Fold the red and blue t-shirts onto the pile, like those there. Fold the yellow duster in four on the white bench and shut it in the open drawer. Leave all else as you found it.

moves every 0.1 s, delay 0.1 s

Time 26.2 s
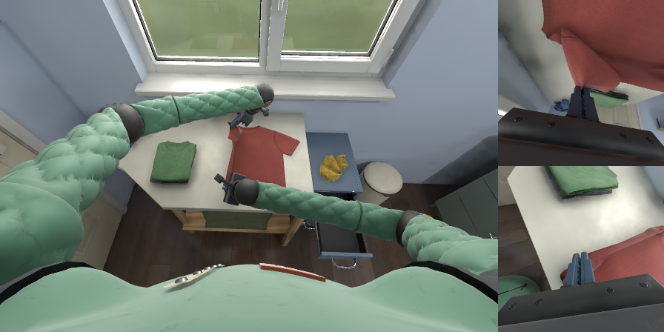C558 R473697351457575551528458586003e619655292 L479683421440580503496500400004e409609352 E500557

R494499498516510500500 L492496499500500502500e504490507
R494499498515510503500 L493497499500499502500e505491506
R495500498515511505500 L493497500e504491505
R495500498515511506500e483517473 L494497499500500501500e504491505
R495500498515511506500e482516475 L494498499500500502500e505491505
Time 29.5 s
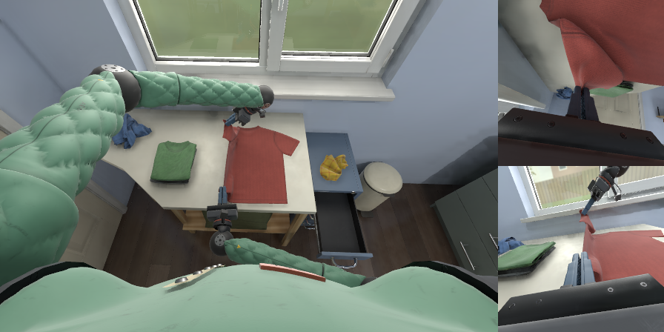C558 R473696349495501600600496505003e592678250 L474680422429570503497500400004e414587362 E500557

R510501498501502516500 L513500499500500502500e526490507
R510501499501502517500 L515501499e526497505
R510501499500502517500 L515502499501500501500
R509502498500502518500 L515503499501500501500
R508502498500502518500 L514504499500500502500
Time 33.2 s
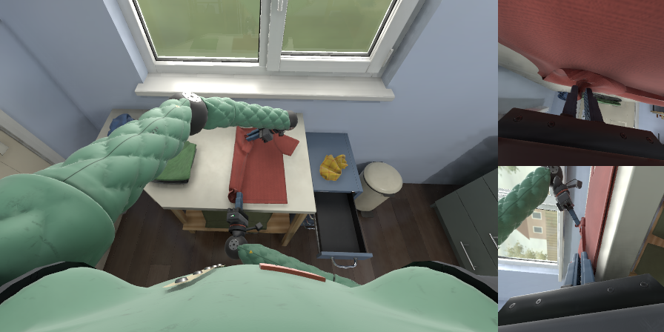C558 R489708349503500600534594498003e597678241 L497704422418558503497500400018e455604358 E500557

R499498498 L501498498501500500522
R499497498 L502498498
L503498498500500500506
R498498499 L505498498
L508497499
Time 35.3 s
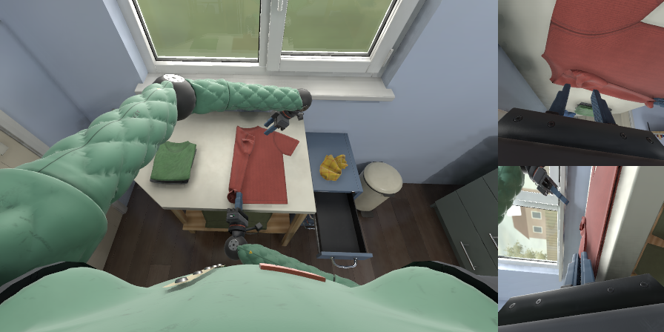C558 R489707348503501600534594498003e597678240 L518689421442582502496500400040e448594362 E500557

hold
L498498499
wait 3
R499498499500500500514
R499497499500500500506
R499496499
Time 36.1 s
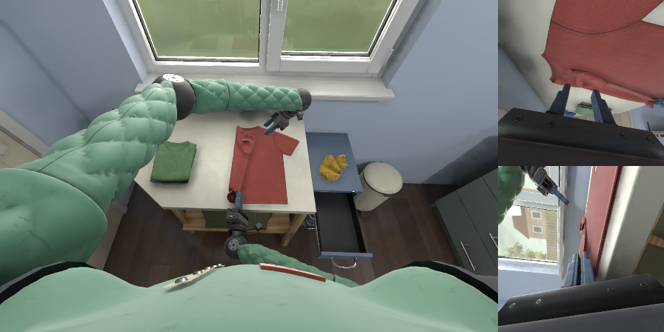C558 R489707348503501600534594498003e597678240 L518689421442581502496500400040e448594362 E500557

R499495498501500500506
R499495498
R500496498500500500510
R500497496
R499498492
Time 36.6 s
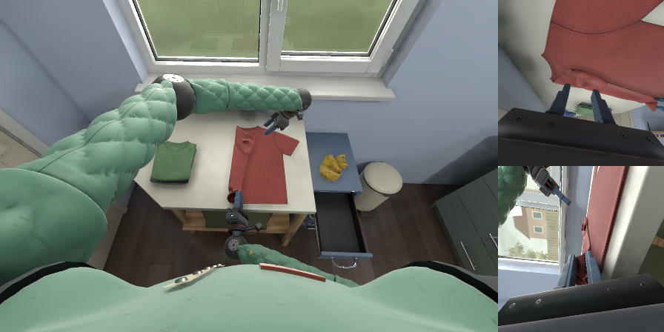C558 R489705347503500600534594499018e597678240 L518689421442581502496500400040e448594362 E500557

R500498482e504499496
R501498473
R502498471500500498500
R503498472501500496504
R505496479502499491500
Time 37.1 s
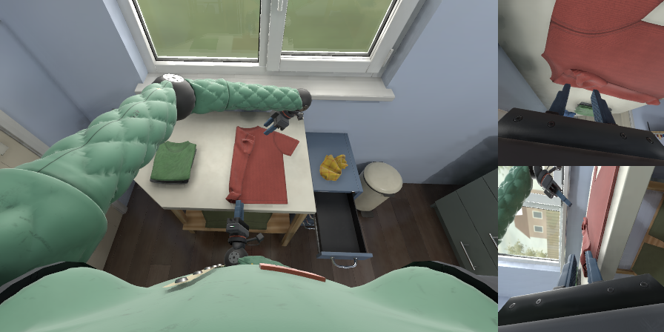C558 R490705336503500600536593498018e600677234 L518689421442581502496500400040e448594362 E500557

R507494484502498486507
R510493486503498484500 L499499499
R512492488503498484503
R512490491503499485500e518493503
R512491493502499486500
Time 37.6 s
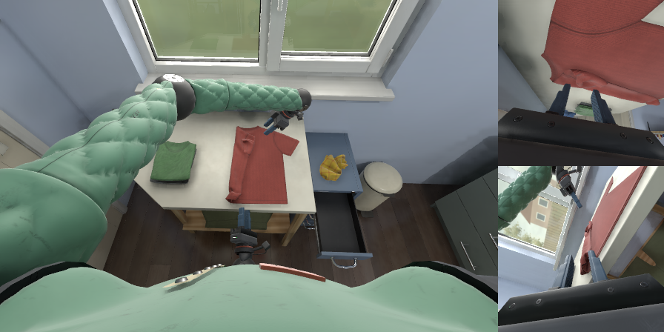C558 R495702328499496600559581504028e608674230 L518689421442581502496500400040e448594362 E500557

R510492496502499489500
R508493497502499492500
hold
R500498499500500499503
hold
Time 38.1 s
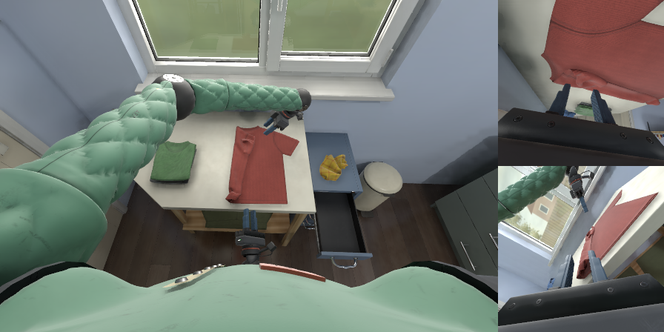C558 R499699327497493600570571507028e615671230 L517689421442581502496500400040e447594363 E500557

hold
hold
hold
R500495500496500498500 L503498499502497498500
R500491501492500496500 L506498498503493495500
R499487502488500495500 L509498497504491493500
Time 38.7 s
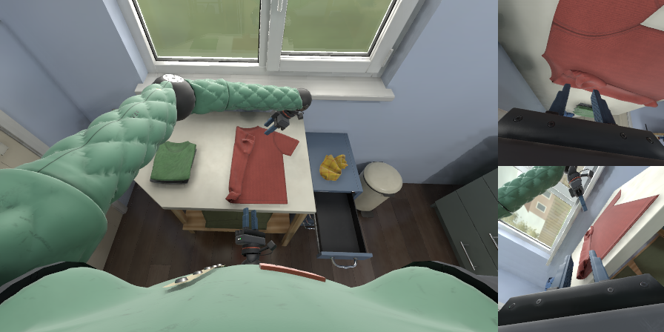C558 R500697327497498600572570504031e615671229 L519689421444583502500502400040e447594362 E500557

R499485502484500494500 L511499497505489491497
R499484502483499494500e502499500 L513498498506488491500
R499485503483499494500e501501506 L513498498506488491500
R500486504483500493500e496502508 L513498498505488490500
R499488504483500493500e493504510 L512499498505488491500
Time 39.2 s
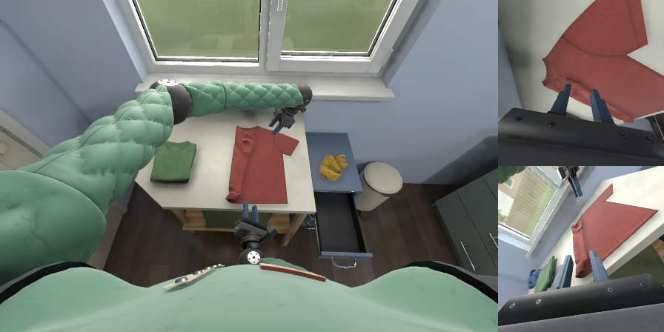C558 R500689329498531595580557482031e616670228 L526688420460592499525510404037e444598362 E500557

R499490504483500494500e491505513 L512499497506488491500
R500493504483500494500e490505515 L512499497506488491500
R499495505483498494500 L511498498505488491500
R499496505484497494500 L511498497504489492500
R499498505484495495500 L511500497502488494500e507506498
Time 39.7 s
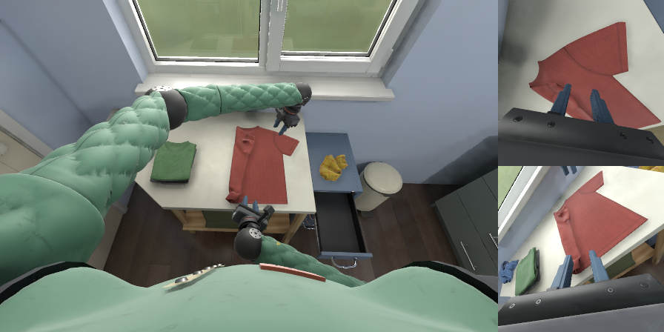C558 R500686332501560580587539469031e611673235 L534689419475597501548513413037e440602360 E500557

R500499505484493496500 L511500497501488495500
R500499506484492496500e501498529 L511501498502489496500
R500499506484492496500e500498532 L511502497502489496497
R500500506484492496500 L510502497502489495500
R499500506484492496500 L510503497502488495500
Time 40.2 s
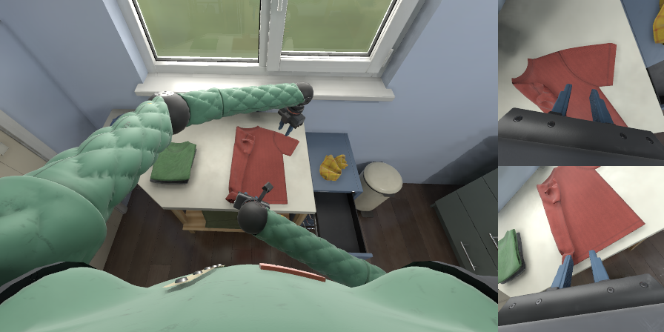C558 R500686335497579561593525472031e611672246 L539690418482598499565511425034e442604359 E500557

R498500507484492497500 L510504497501488495500
R499501507484492497500 L510504497501489496500
R500502507484492496500 L509505497502489496500
R500502508484492496500e491497532 L510506497502488495500
R499503508484492496500 L509507497501488495500
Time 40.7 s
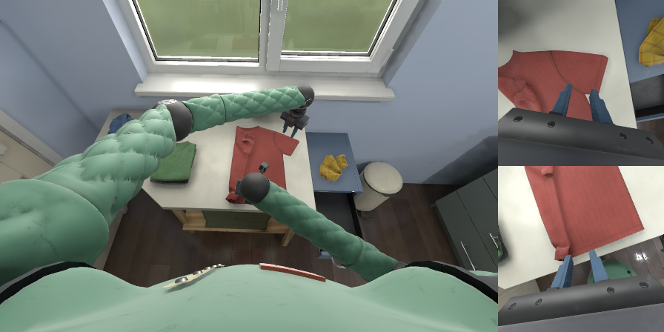C558 R500688339495594533598511482031e607672259 L545693417491600499581507442034e443609356 E500557

R499503508484492496500 L509506497502489496500
R499504508485493497500 L508506497502490496500
R500504507487494497500 L507505497501491496497
R500503505490495497500 L506504498501492497497
R499502504493496498500 L504502498501494498497
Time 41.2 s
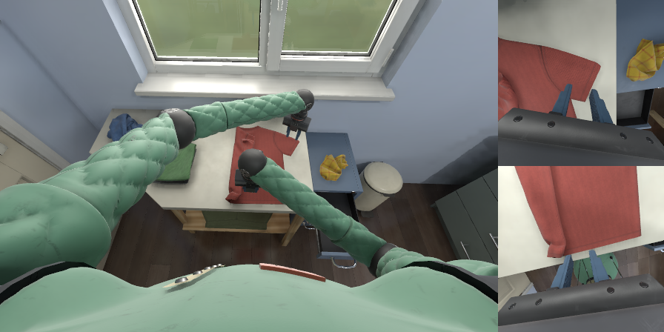C558 R500690344499600505600502494031e601671272 L551698416499600500591501459034e445614353 E500557

R499501501496498499500 L501500498501497499497
L500499498500500499497
hold
L499498499500500500500
hold
hold
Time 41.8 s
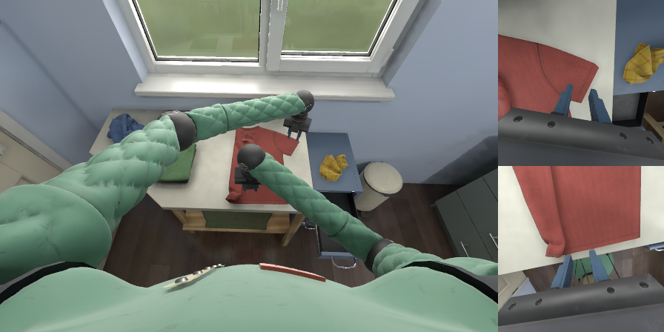C558 R500691345500600500600500496031e599671275 L552698416500600500593500463031e445615352 E500557

R512502498 L501500499
R526505495 L503502499
R537511493 L505505499e514500498
R543516492 L505508499e515500498
R545520494 L505511499
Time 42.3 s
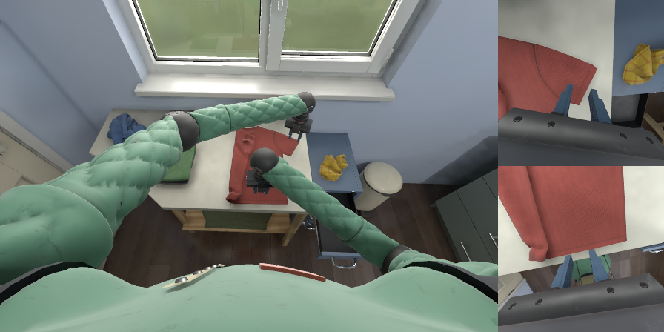C558 R513695343500600500600500496031e609669270 L553701416500600500593500463031e447616352 E500557

R543523495 L504514498
R538523497 L503514499
R530522497e524488489 L503513500
R522520498 L502512499
R516516499 L500510498
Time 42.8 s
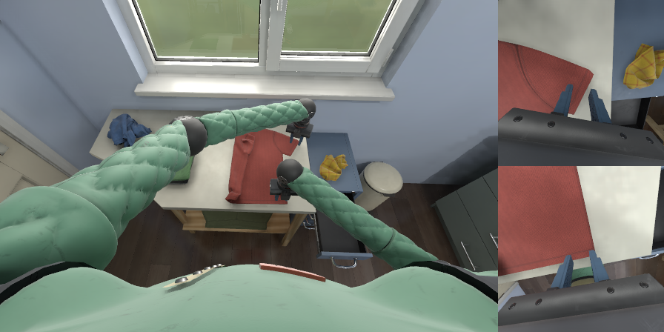C558 R534709341500600500600500497031e629661258 L556710416500600500593500463031e453619349 E500557

R508509499 L500505498
hold
hold
hold
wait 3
L500498499
